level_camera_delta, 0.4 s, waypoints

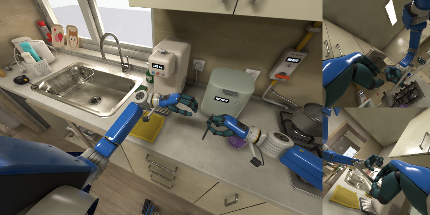R 195 439 314, -70 62 36, -46 -77 43, 0, tips 18 35 107, 19 54 109, 6 45 62. L 123 384 349, 87 42 -27, -41 91 12, 19, tips 15 -30 124, 21 -64 125, 4 -64 125. Base. Head 17 46. Camera 1592, 0 72 69, 100 0 0

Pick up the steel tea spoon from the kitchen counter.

R503478481515473500501t501511494i502491495m500500500 L540505488500500500500t500500500i500500501m500500501
